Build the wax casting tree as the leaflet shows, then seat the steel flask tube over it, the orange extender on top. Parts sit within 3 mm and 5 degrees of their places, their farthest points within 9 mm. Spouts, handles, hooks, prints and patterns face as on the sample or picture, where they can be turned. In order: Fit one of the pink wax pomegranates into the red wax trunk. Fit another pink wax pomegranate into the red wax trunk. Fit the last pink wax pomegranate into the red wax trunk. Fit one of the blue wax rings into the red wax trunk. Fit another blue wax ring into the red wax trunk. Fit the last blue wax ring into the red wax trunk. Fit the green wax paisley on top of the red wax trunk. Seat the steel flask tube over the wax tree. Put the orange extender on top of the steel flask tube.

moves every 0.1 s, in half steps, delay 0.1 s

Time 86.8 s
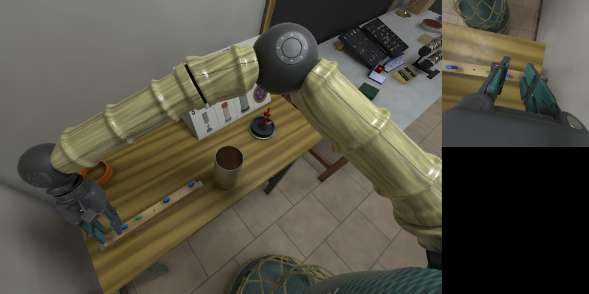C558 R432645272520592466413500450030e529556328

R478528484498502501500e481554503
R490520495
hold
R502498499500500500500
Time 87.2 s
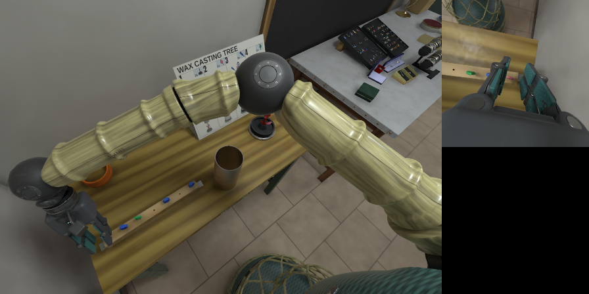C558 R426651267520591463413499451030e524566326

hold
hold
hold
hold
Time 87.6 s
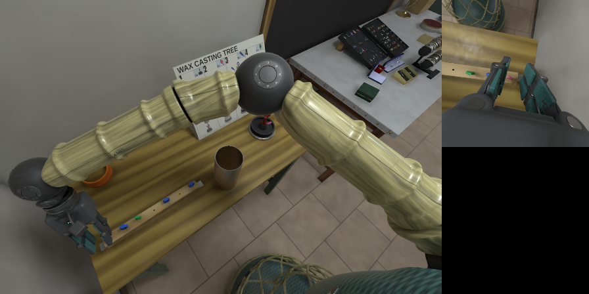C558 R426650267520591463413499451030e524566326

R502500499
R503500500
hold
hold
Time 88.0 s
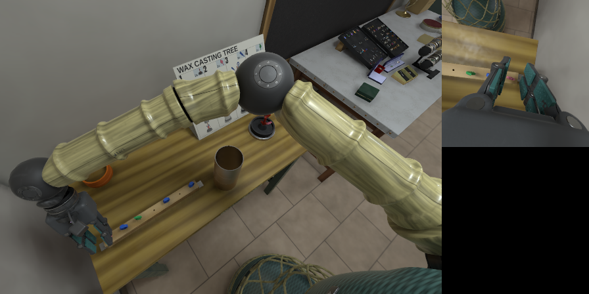C558 R426651267520591463413499451030e524566326

hold
R500516500
R500532500501502502500
R500536500
